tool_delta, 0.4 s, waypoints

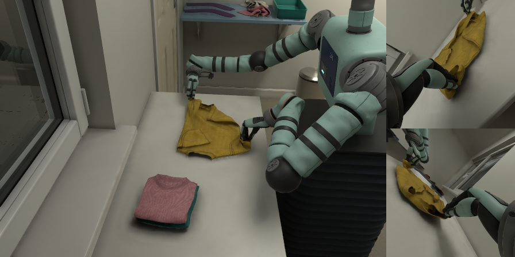R 1 698 1217, -10 74 -66, -12 -67 -73, 0, tips 11 38 105, 19 39 104, 2 39 106. L 202 714 944, -14 99 2, 97 14 -20, 0, tips 12 -34 106, 18 -43 106, 3 -40 105. Base. Camera 1542, 1 58 82, 100 -1 0

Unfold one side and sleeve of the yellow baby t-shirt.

R514500496497492500501t504519493i497489494m502493496 L500500500t503476491i498515493m501506497 B500500500
